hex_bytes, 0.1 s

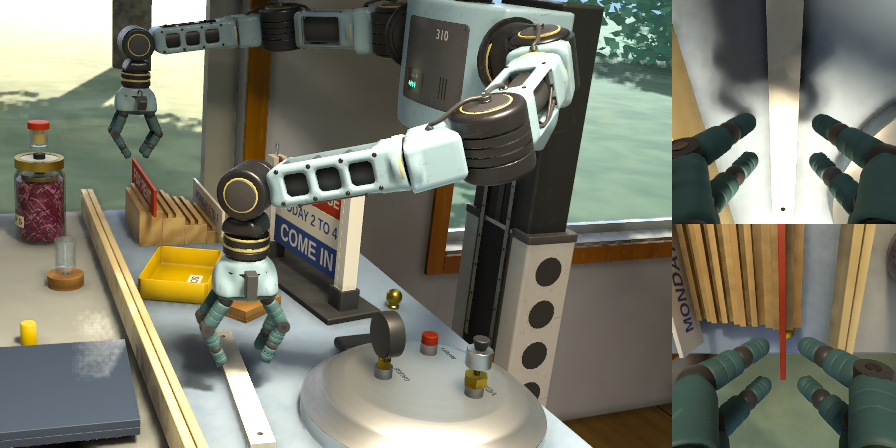R -390 405 1694, 0 100 0, -92 0 -38, 22, tips 19 -19 131, 19 19 131, -19 19 131, -19 -19 131. L -86 497 995, 0 100 0, 96 0 29, 43, tips 18 30 131, 19 -30 131, -19 -30 131, -19 30 131. Base. Camera 556, 2 30 95, 100 -8 0

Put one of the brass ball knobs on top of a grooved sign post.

8027F6819800800800CE28008008008008008008008008008008008008008008008008008009C5800800800800800800800800800800800800800800800
